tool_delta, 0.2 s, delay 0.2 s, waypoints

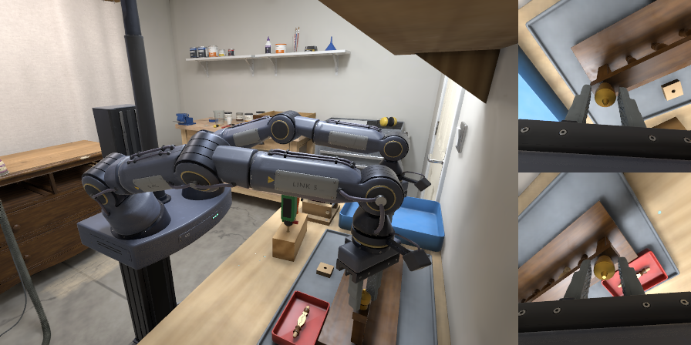R 193 400 407, 1 100 0, -87 0 -48, 35. L 350 399 687, 0 100 0, -87 0 -49, 35. Base. Camera 542, 0 33 94, 100 1 0

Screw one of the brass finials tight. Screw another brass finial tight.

R500500500500500493483 L501501501500500493483 B500500500
